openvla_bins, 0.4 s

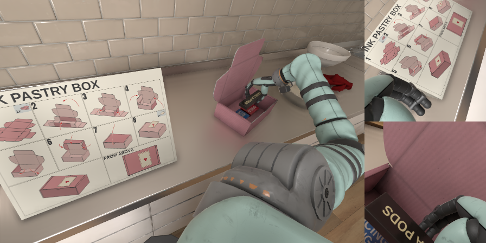R 292 -97 693, -9 70 71, -68 -57 47, 32, tips 13 17 104, 18 61 105, 3 62 105. L -369 233 170, -9 70 71, -9 71 -70, 42, tips 12 -12 105, 17 -67 105, 3 -67 105. Base. Head -55 42. Camera 499, 9 -70 -71

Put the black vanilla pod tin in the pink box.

122 157 162 128 128 128 53 128 128 128 128 128 128 128 128 128 128 128 128 128 128 128 134 128 128 128 128 128 128 128 128 128 128 128 128 128 128
